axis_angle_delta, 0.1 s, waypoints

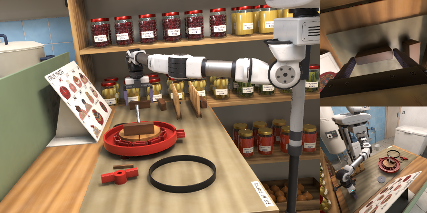R 764 -437 43, 0 -1 -100, -100 -6 0, 110. Base. Camera 669 1052 432, 0 -96 -27, -100 2 -8

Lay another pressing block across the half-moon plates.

position: 0.0 -0.1 0.0; gripper: 6.0
base: 0.0 0.0 0.0
